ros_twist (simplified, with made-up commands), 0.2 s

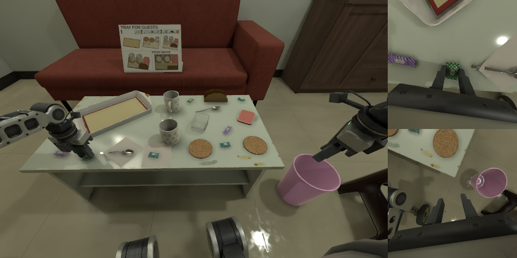R 288 -421 159, 16 7 -98, 42 -91 0, 40. L 539 330 15, 0 -1 -100, -30 -95 1, 29. Base. Head -12 45. Camera 119 -16 502, 69 -14 -71, -20 -98 0

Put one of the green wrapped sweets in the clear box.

right_twist: {linear: {x: 0.000, y: 0.000, z: 0.000}, angular: {x: 0.00, y: 0.00, z: 0.00}}
right_gripper: {position: 0.040}
left_twist: {linear: {x: -0.001, y: -0.003, z: -0.006}, angular: {x: 0.00, y: -0.01, z: -0.01}}
left_gripper: {position: 0.020}
cmd_vel: {linear: {x: 0.000, y: 0.000}, angular: {z: 0.00}}
head: {pan: 0.00, tilt: 0.00}
